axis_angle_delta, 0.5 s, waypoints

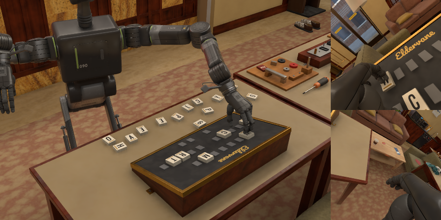R 363 -361 216, 0 0 -100, 99 -15 0, 96, tips 15 -12 123, 21 106 124, 4 106 125, -13 107 122, -28 104 102. L 684 433 104, 18 4 -98, -94 -30 -18, 63, tips 15 -6 124, 23 -84 125, 5 -84 124, -10 -40 66, -21 -39 59. Base. Camera 1721 -275 996, -78 30 -55, 36 93 0

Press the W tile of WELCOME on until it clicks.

right position: 0.6 0.2 -0.1; rotation: -0.36 0.93 0.01 0.3
left position: -1.9 0.3 1.3; rotation: 0.08 0.49 -0.87 8.0; gripper: 7.0; thumb: 0.0 0.0 0.0; index: 0.2 -0.8 0.1; middle: 0.2 -0.8 0.2; ring: 0.0 0.0 0.0; little: 0.0 0.0 -0.1
base: 0.1 0.0 -0.1
